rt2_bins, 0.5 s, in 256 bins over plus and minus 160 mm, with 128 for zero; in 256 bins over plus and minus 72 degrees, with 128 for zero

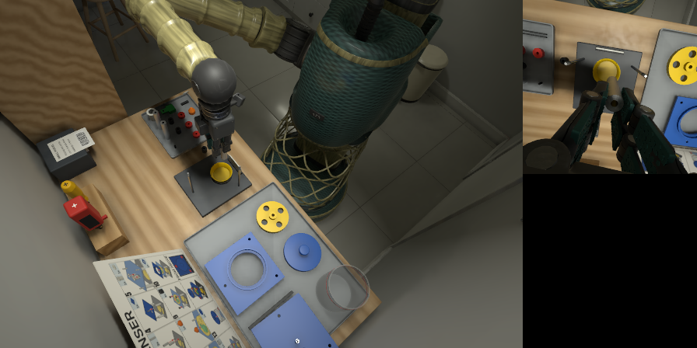R 600 -111 213, -1 -1 -100, 39 92 -1, 16. Camera 916 192 879, -42 -22 -88, -60 80 9

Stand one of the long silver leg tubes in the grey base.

0 125 166 134 128 128 128 255
